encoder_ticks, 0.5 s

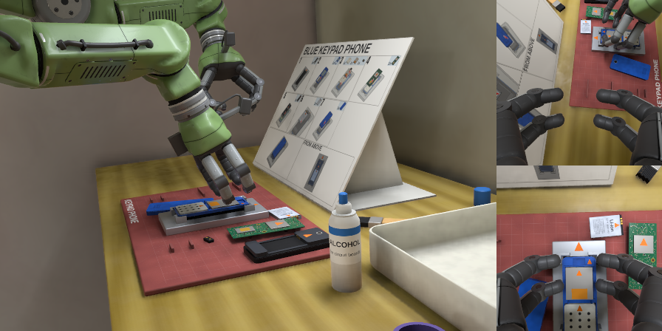R joints -28 -14 59 43 145 82 -79, 534 -12 43, 36 -2 -93, -7 -100 0, 42, tips 18 -29 131, 18 29 131, -18 28 131, -18 -28 131. L joints 13 28 31 34 75 -125 34, 616 189 148, -1 -53 -85, -100 1 0, 38, tips 18 27 130, 18 -27 131, -18 -27 130, -18 27 130. Torso joints 796. Camera 275 -785 275, 34 91 -22, 93 -36 -8
1731,1889,2718,2537,3693,2986,1145,42,18,-29,131,18,29,131,-18,28,131,-18,-28,131,2195,2366,2406,2440,2904,628,2438,38,18,27,130,18,-27,131,-18,-27,130,-18,27,130,796

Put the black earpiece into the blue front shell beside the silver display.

1856,1572,2842,2772,3827,2915,849,26,18,-22,131,18,20,131,-18,20,131,-18,-20,131,2196,2368,2404,2439,2903,629,2437,38,18,27,130,18,-27,130,-18,-27,131,-18,27,131,796
